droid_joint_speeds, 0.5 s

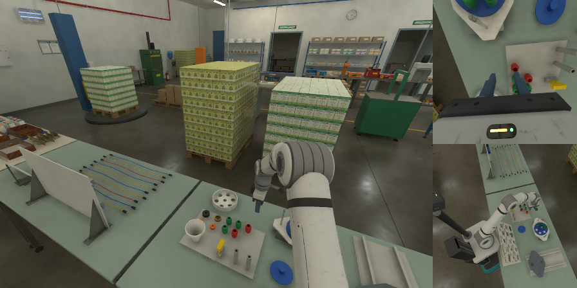R joints -6 44 89 0 47 -67, 658 61 165, 0 0 -100, -95 30 0, 40. Torso joints 599. Base. Camera 14 164 838, 87 14 -48, 15 -99 0

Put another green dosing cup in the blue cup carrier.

[-0.25, 0.22, -0.03, 0.00, -0.19, 0.25, 0.64, 0.000, 0.000, 0.000, 0.000]
